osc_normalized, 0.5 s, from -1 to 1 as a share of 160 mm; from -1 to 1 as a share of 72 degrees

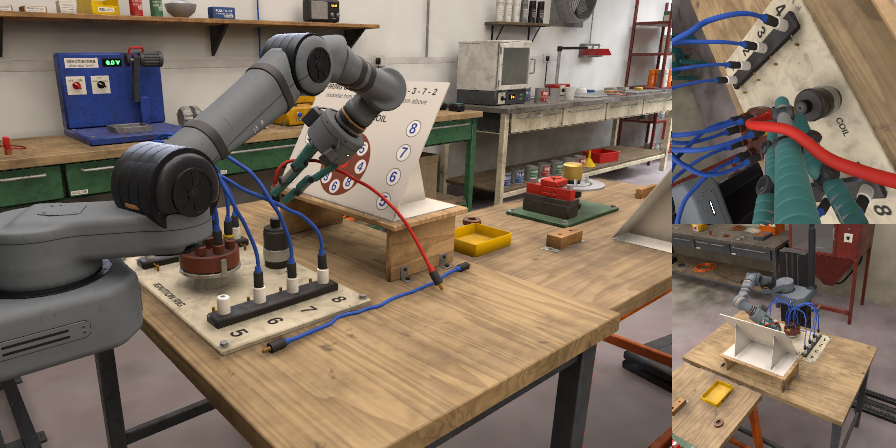R 551 220 178, -40 59 -71, 92 22 -34, 20. Base. Camera -45 -748 446, 58 76 -29, 79 -61 -1

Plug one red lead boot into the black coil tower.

[-0.025, -0.012, -0.088, 0.000, 0.000, 0.000, 1.00, 0.000, 0.000, 0.000]
